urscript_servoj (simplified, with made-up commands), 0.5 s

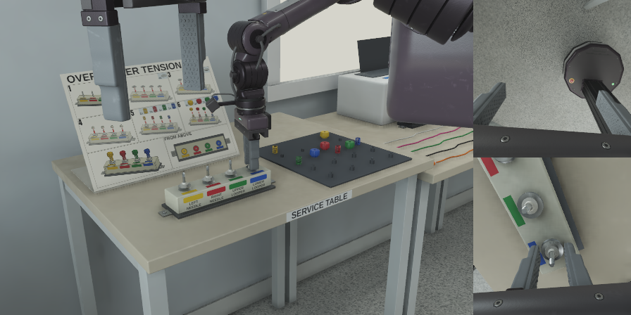R joints 93 43 -114 98 -67 -1 103, 470 -207 916, 0 0 -100, 67 -74 0, 29. L joints 28 137 -11 131 -77 46 120, 286 393 1221, 0 0 -100, 0 -100 0, 110. Torso joints 809. Base. Camera 37 742 1308, 42 -84 -34, -90 -43 -3
right: servoj([1.6158, 0.7418, -1.9979, 1.7139, -1.1734, -0.0219, 1.7956])
right: rq_move(189)
left: servoj([0.4939, 2.3988, -0.1834, 2.2822, -1.3450, 0.8109, 2.0863])
left: rq_move(0)
set_torso([0.809])
set_base([0.000, 0.000, 0.0000])

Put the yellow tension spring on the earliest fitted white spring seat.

right: servoj([1.6518, 0.7673, -1.9783, 1.7432, -1.2150, -0.0015, 1.7987])
left: servoj([0.4953, 2.3991, -0.1840, 2.2831, -1.3453, 0.8111, 2.0862])
